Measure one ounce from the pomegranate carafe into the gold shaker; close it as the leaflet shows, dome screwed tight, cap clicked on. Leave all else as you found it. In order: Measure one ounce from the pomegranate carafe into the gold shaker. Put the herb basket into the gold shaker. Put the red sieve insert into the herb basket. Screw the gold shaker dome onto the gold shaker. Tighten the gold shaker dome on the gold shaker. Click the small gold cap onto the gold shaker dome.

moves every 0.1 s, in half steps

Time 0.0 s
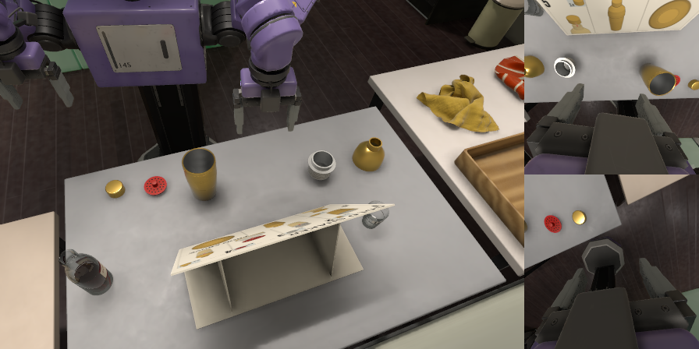C556 R385632382500600500401500489094e313590424 L504629366500600500401500489094e526589446

hold
R500494500 L500494500
R500480500e500482500 L500480500e500482500
R500462500e500462500 L500462500e500464500
R500448500e500448500 L500446500e500448500
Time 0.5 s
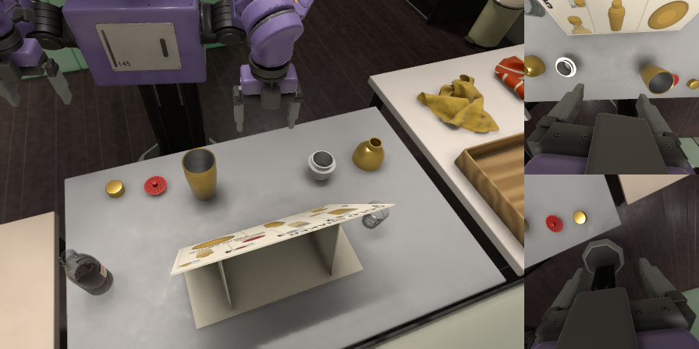C556 R385629382500600500401500489094e314587424 L504626366500600500401500489094e526586446

R500446502e500446500 L500446502e500446500
R500452502e498450500 L500452502e502448500
R500468500e498464500 L500468500e502464500
hold
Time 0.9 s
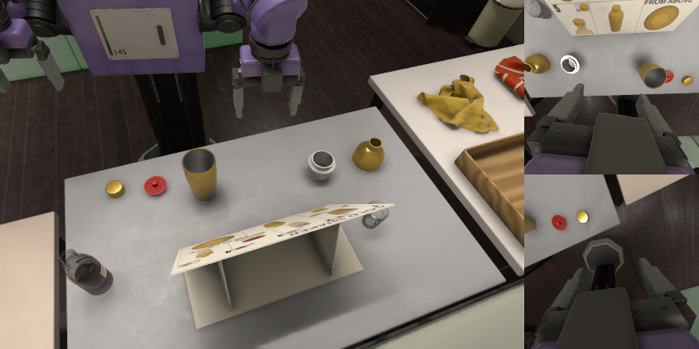C556 R385620382500600500401500489094e313578424 L504617366500600500401500489094e526577446

hold
hold
R500498500
hold
hold
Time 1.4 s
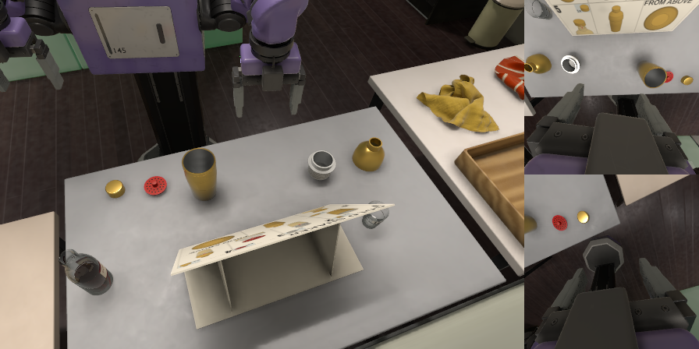C556 R385620382500600500401500489094e314578424 L504617366500600500401500489094e526577446

B503500505
B513500518
B524501535
L505504495 B529501544
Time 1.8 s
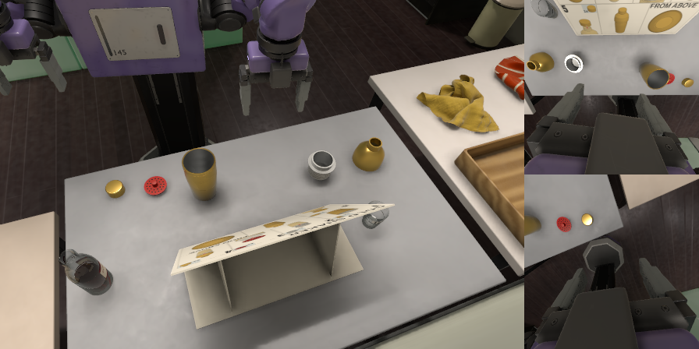C556 R390620377501600499401501485094e317578415 L509616367500600499401500485094e528577446

B525501537
R504500499 B514500519
hold
R490494512 L489490509
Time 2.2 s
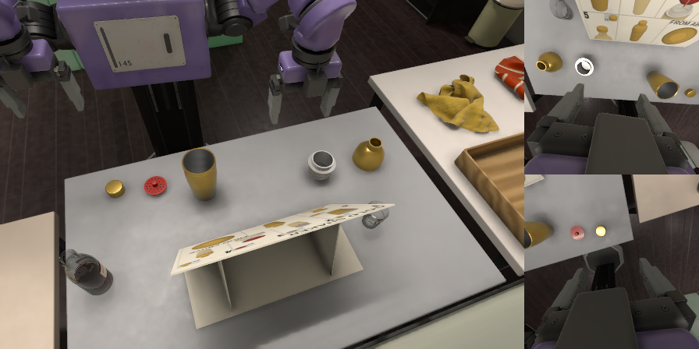C556 R400620367500600501403500478094e323578401 L520617365499600500403499478094e532577448

hold
L499502496
hold
hold
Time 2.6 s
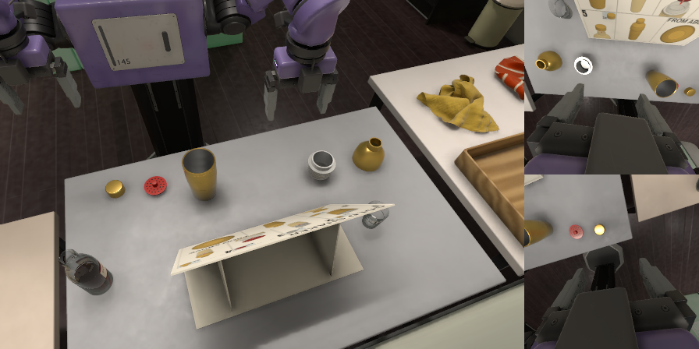C556 R399620368500600500402500478094e323578402 L519617366500600500402500478094e531577447

hold
hold
hold
hold
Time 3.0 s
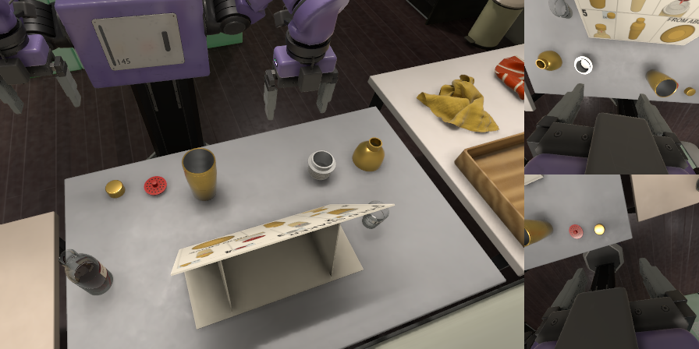C556 R398620368500600500402500478094e323578402 L518616366500600500402500478094e531577447

R503508490494498498496 L514506496496504501490
R504518478489496495500 L527514494491508502500
R507540456476492489500 L554528487480516504500
R512558433465488483500 L581542481471522506500
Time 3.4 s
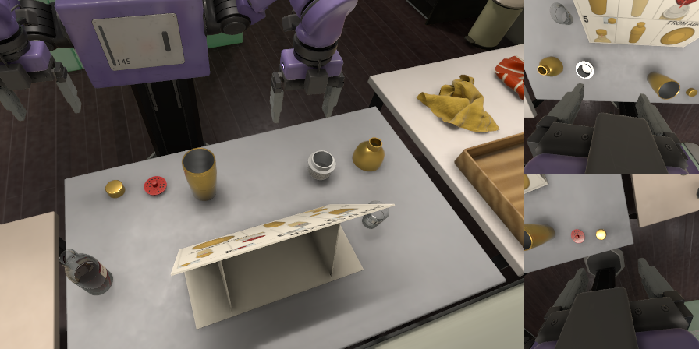C556 R399623364503600494403502476090e321580401 L522619365499600495402498482094e535580449

R515580408453482477500e456574474 L607554472462530509500
R519590395445480475500e451588475 L622562470457534510500
R519594387440478471500e449596481 L629566468453538509500
R520594385438478471500e453596488 L626570469452538508500
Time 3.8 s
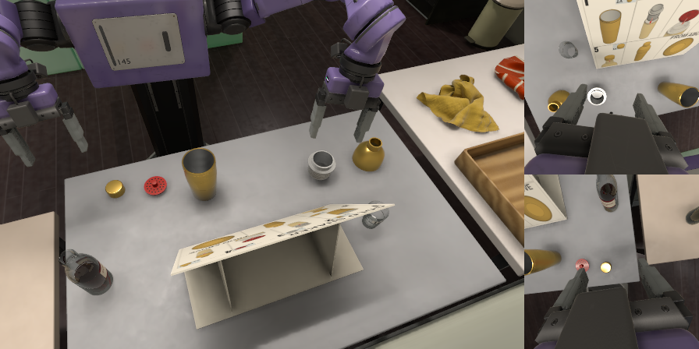C556 R402638347519592466407506464090e314594396 L543629360489595472401490504084e547596457

R519592387436478470500e460594494 L619574471452538508500
R519592389438478471500e468590497 L612584473452538508500
R519586395439480473500e476582495 L602596474452538508500
R517580403443480474500 L591604475452536508500
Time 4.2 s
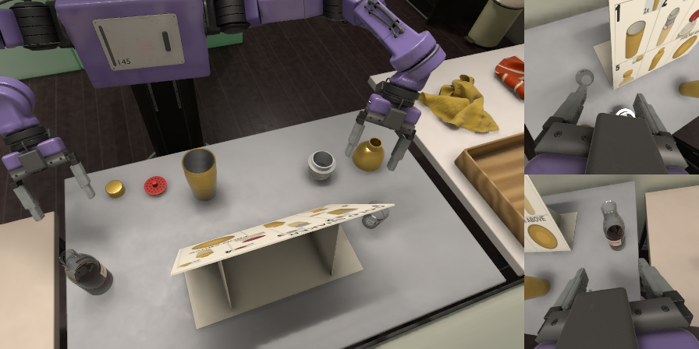C556 R406654327539569439413505450090e308609395 L563644355475583450405489531084e552610461

R514568419451482477500 L579610480453536509500
R511556436460486482500 L570610483455534510500
R507540456472490488500 L557596486460530507500
R504526472482494490500 L544578486467522507500
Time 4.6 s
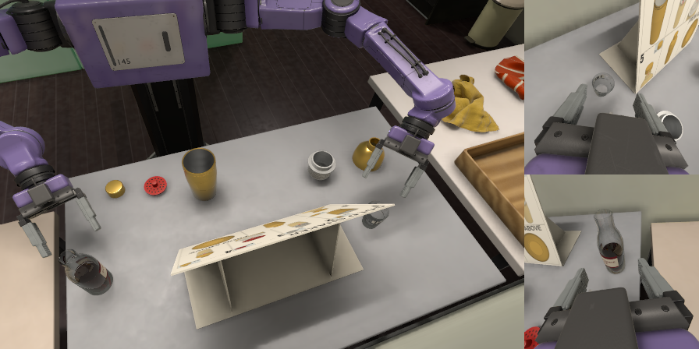C556 R408665315552547428419501442090e308619393 L576663352458566438415495552084e553618456

R502512486491496495500 L530554490475516505500
R499504496 L519536493484510504500
hold
L502506499
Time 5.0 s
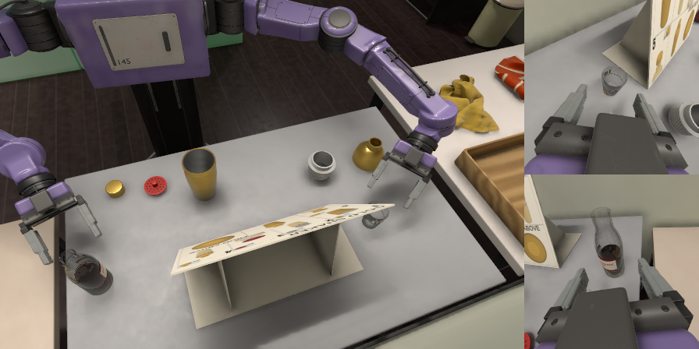C556 R408666313554543427420500440090e308621392 L580671351451557434419500559084e551624448

hold
hold
R504502495 L497504497
R508504486 L492508491
R518508474 L484518483
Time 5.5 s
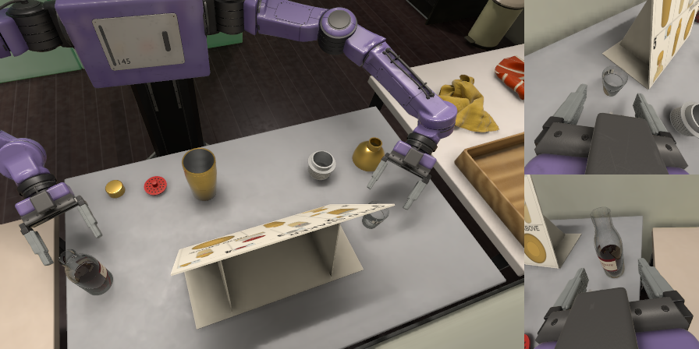C556 R409667312554543427420500440090e308621392 L580671350452557434419500559084e551624448

R527512464 L478526475
R534516456 L474534467
R535518452 L473538465
R532516455 L474534467
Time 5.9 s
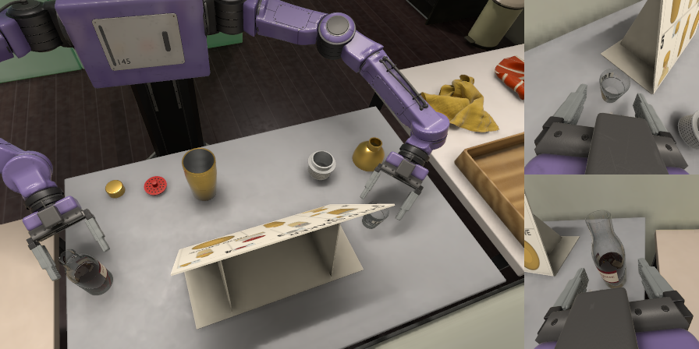C556 R414669305554543428420500440090e315622385 L576677345452557434419500559084e550626444

R526512464 L477528472
R518508474 L485518481
R511504484 L491512489
R506502493 L495506494
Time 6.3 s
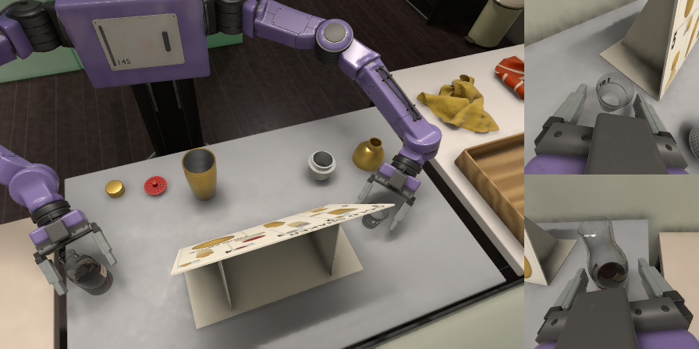C556 R418671299554543428420500440090e320623382 L573681341452557434419500559084e548628441

hold
R500500500
hold
R500500500500500500460 L500498500500500500460
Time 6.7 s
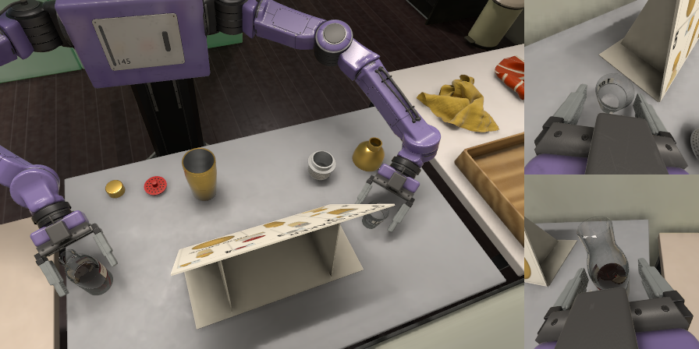C556 R418671299554543427420500440087e321623381 L572681341452557434419500559084e548628440

R500500500500500500460 L500498500500500500460
R500500500500500500460 L500498500500500500460
R500500500500500500490 L500500500500500500460
R500500500500500500490 L500500500500500500490
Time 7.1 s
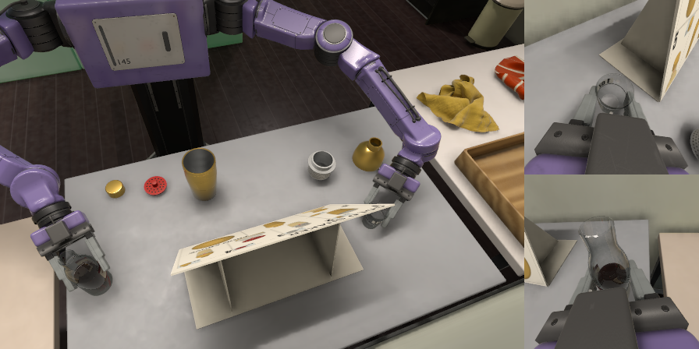C556 R418671299554543427420500440056e321623381 L572681341452557434419500559048e548628440

R500500500500500500490 L500500500500500500490
L500500500500500500490
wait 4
R500494500 L500494500
R500486500 L499484502
R501470502499500502500 L494464505501502498500
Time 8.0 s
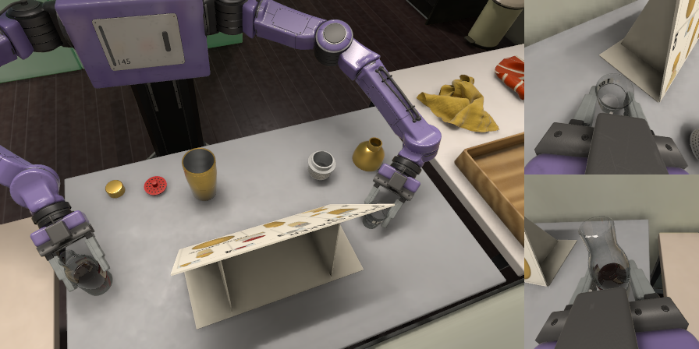C556 R419671299554543428420500440056e321622381 L572680341452557434419500559048e548627440

R504456507496498507500 L488442513501502496500
R511446518490494518500 L477420527504504495500
R517444526487492529500 L467406540507506492500
R523446534483488541500 L455396551509508490500e518462585
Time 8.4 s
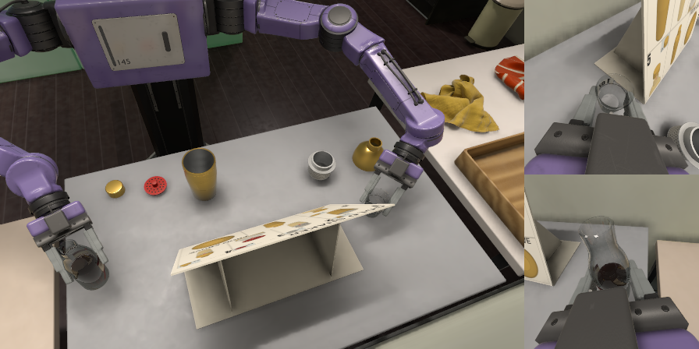C556 R420663301552545427422490438056e322615381 L569668344452560436420501560048e551620449

R528452540479486548500 L447392559512508487500
R531454543478484552500 L438396559512510487500
R530456545478484554500 L430404552512510487500
R531454543478486554500 L416424535512510487500
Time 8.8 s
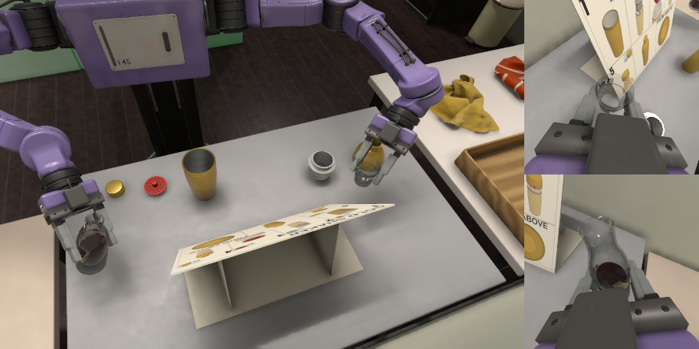C556 R425655308544550425436460435056e327604381 L559650354455568443423503564048e553616463

R531456543478486554500 L402442519512510487500
R532456541478486554500 L385466499513510485500
R532458541478486552500 L375482485513510485500
R531464536479486548500 L367492477513510485500
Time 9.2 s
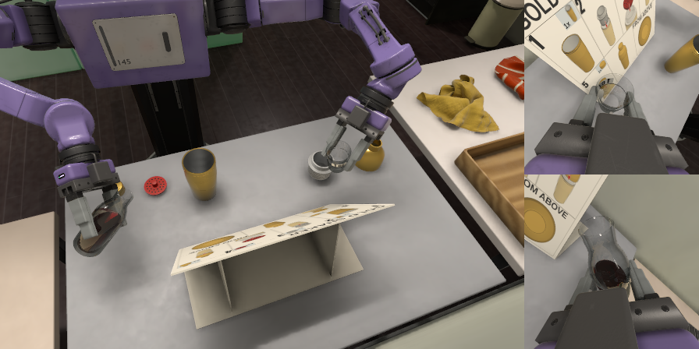C556 R431647316533552422460433438056e336592382 L540643355458576451428505569048e553613464

R529470534481490542500 L364496474512510487500e487464452
R529478528483492537500 L364498472510510486500
R528486525484496531500 L364500472510510486500
R526492518487498523500 L364498472510508486500
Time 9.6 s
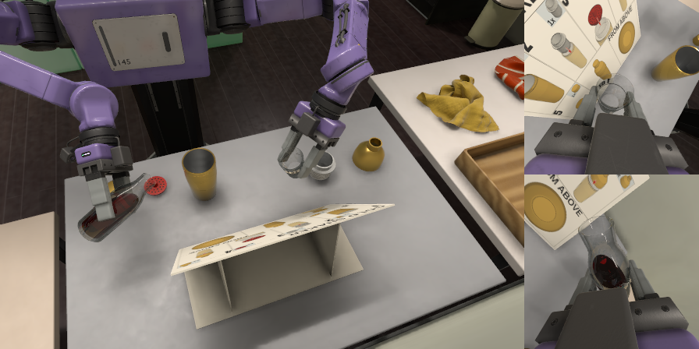C556 R436643321525551418481419444056e346584384 L516643350463583459432506573048e550605455

R521496515490500518500 L364498472510508486500
R514498508493500510500 L364498474510508486500e450446418
R507498506496500507500 L363500476510510486500e442452416
R503498503 L366504481512510487500
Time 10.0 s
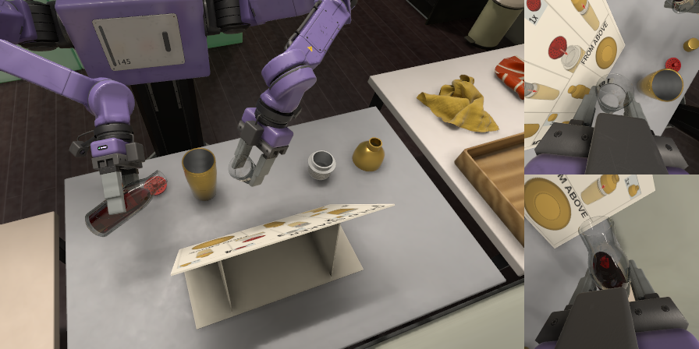C556 R439643323521549415488415448056e353582384 L492643345468589467437506577048e541595440

L371508484510508488500
L386510491509506490500
L405510496507506492500
L433508501506504493500
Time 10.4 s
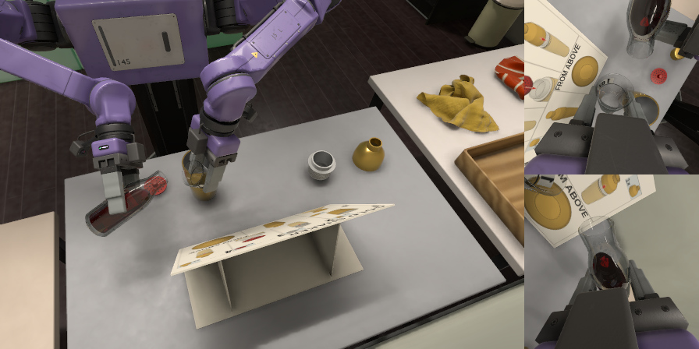C556 R439643323520549415489415448056e353581384 L471644342473593474441506580048e529588428

L458506502504504495500
hold
L493500502e499504496
hold
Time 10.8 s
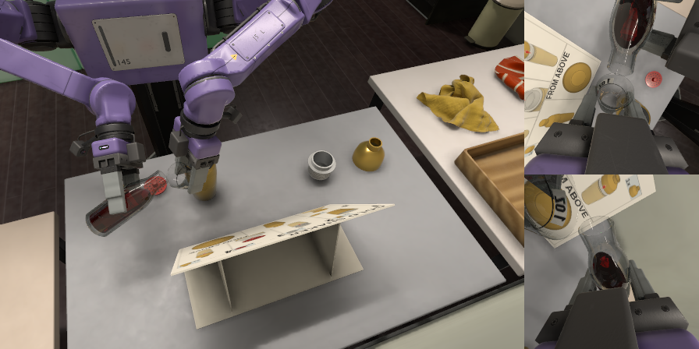C556 R439643323520549415489415448056e353581384 L465645342475594476442506581048e525586425

hold
hold
hold
hold
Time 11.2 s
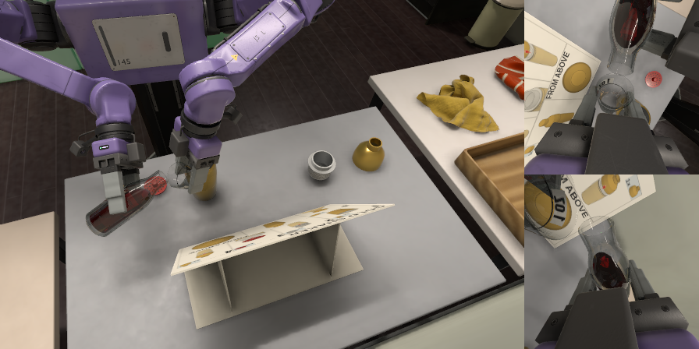C556 R439643323520549415489415448056e353581384 L465645342475594476442505581048e525587425

hold
R499498504
L499498502
hold
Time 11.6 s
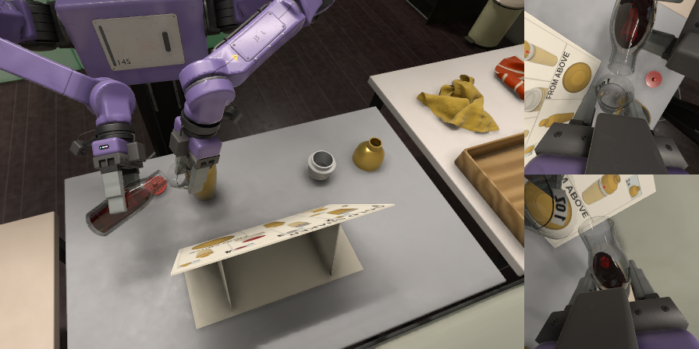C556 R439643323520549415489415448056e353581384 L465645342475594476442505581048e525587425

hold
hold
R502494501497500503500e501504498
R501490502496500507500e504500499
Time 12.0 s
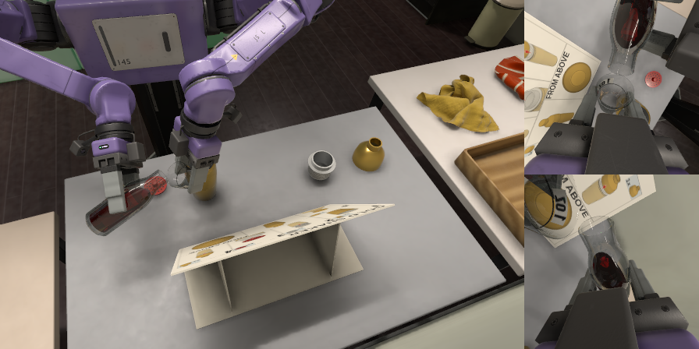C556 R439643323520549415489415449056e353581384 L465645343475594476442505581048e525587425

R505486504492500512500e516494503
R505486506488500517500
R508486507485500521500 L499498502
R507484506484500525500
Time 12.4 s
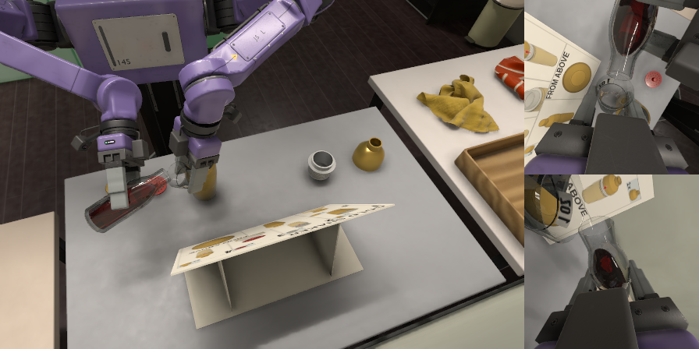C556 R440641324517546413496412453056e357580385 L465645343475594476442506581048e525587425

R507484504487500523500
R505486504487500521500
R503488503491500516500
R499490502493500510500
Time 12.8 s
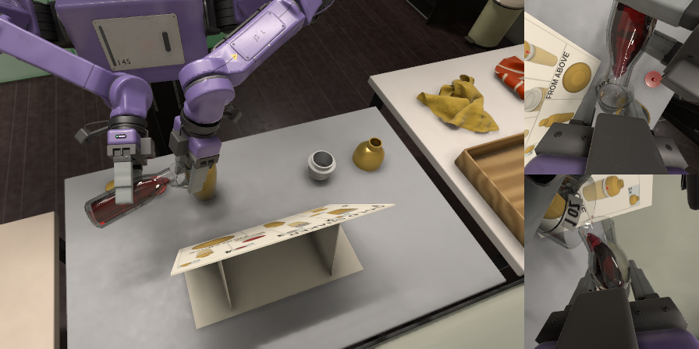C556 R441639324510540409509408461056e362577387 L465645343475594476442505581048e525587425

R498494501496500505500
hold
hold
R500496500
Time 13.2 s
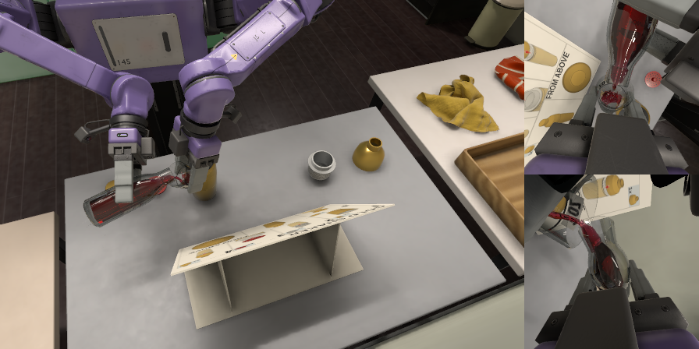C556 R441638324510539408511408462056e363577387 L465645343475594476442505581048e525587425

R501496502499500502500
hold
R499498502
hold
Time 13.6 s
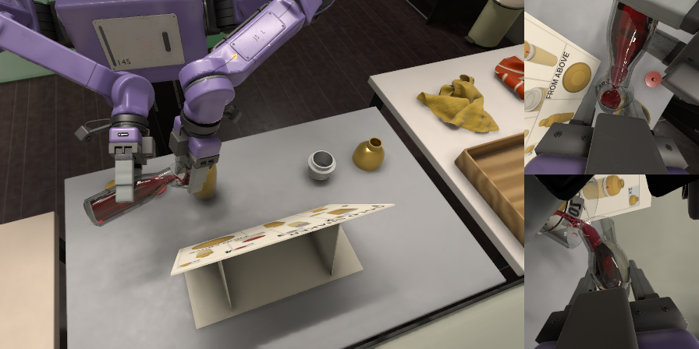C556 R441638324509539408512408462056e363577387 L465645343475594476442505581048e525587425

R500498500498500501500
hold
R499496502
R499496502
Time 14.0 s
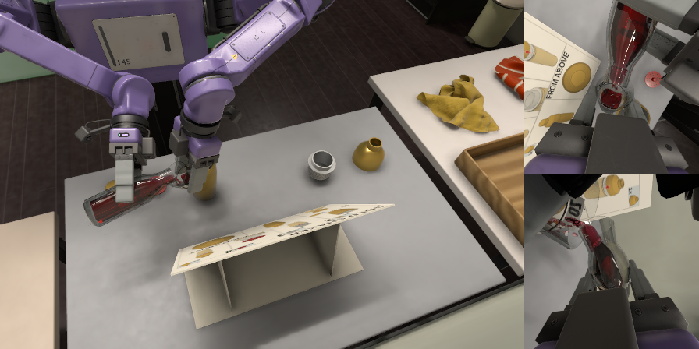C556 R441638324509538408513408463056e364577387 L465645343475594476442505581048e525587425

hold
R499498502499500502500
hold
R500498500500500500500
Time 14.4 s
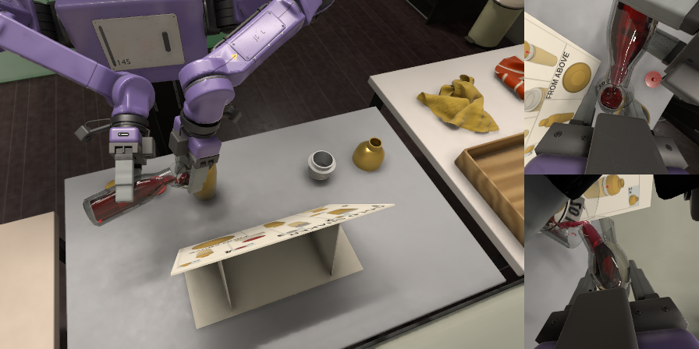C556 R441638324509538408513408463056e364577387 L465645343475594476442505581048e525587425

hold
hold
R499498502
hold
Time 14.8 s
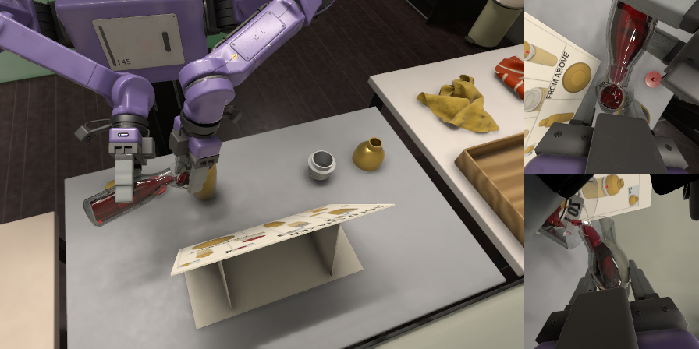C556 R441638324509539408513408463056e364577387 L465645343475594476442505581048e525587425

hold
hold
hold
hold
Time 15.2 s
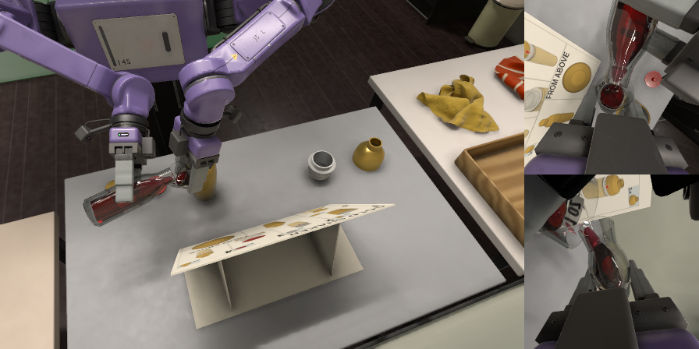C556 R441638324509538408513408463056e364577387 L465645343475594476442505581048e525587425

hold
hold
hold
hold
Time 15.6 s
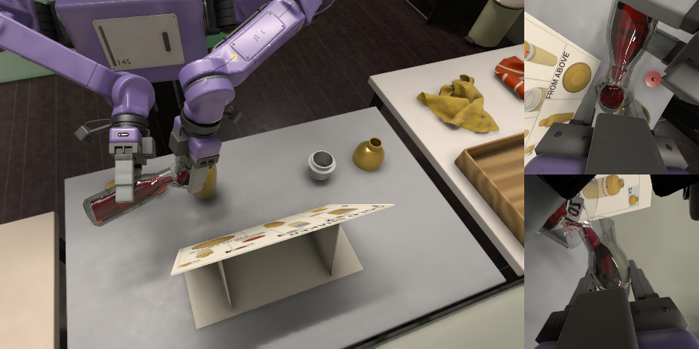C556 R441638324509538408513408463056e364577387 L465645343475594476442505581048e525587425

L499500502498500501500
L499500502496500505500
L498502499495500509500
R499496502498500501500 L498502499492500512500
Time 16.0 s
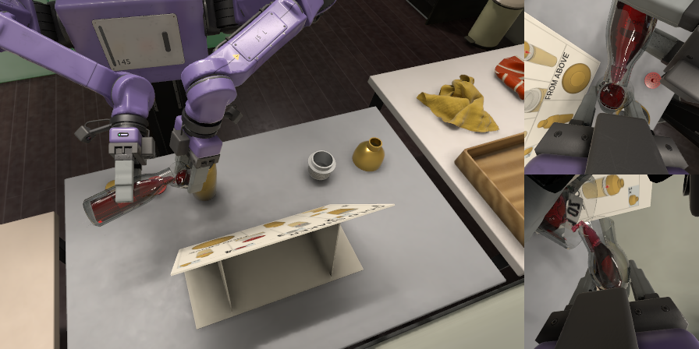C556 R441638324509538408513408463056e364577387 L465645343473593475442505581048e527588426

L496504499488500517500
R499496502 L496506499487500521500
R501496502499500502500 L494508498486500525500
L494508498486500527500
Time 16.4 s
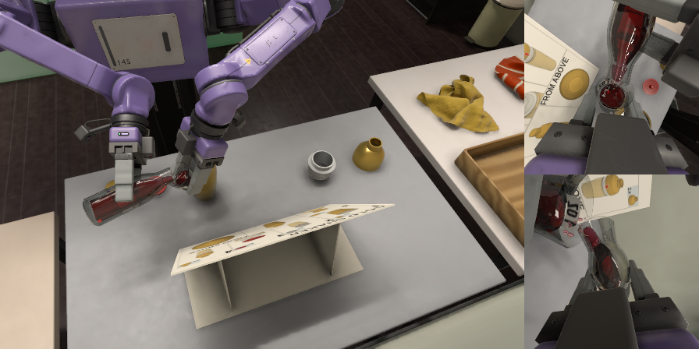C556 R441638324509538408513408463056e364576388 L464647342462587468441504581048e532592429

L493508496484500526500
R499500502501500496500 L493506496484500526500
R499506502505500489500 L491506495483500528500
R499512502510500482500e479514487 L490506497483500528500
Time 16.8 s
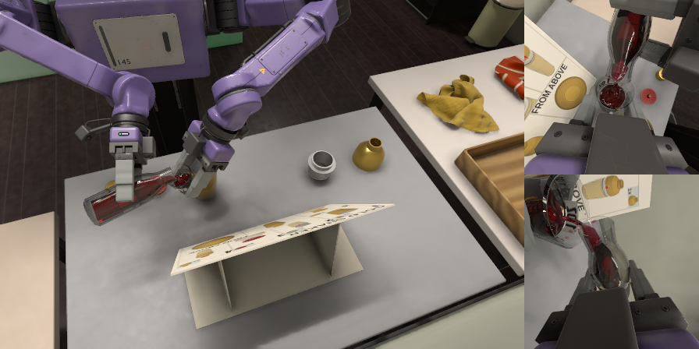C556 R441638324509539408512408462056e363577387 L463648341449576460441503581048e538598432

R499516502512500481500 L492506498484500526500
R499516502512500481500 L492504498487500523500
R501512502509500484500 L492502498488500519500
R501508502507500485500 L494502498490500518500
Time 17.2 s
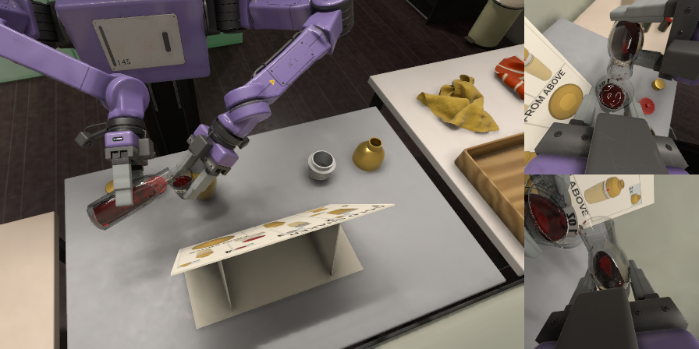C556 R441641324514544411501410456056e359579385 L461649340438564454441501580048e542605435

R501504502505500491500 L494502498492500512500
R501502502504500495500 L498500499495500509500
hold
hold
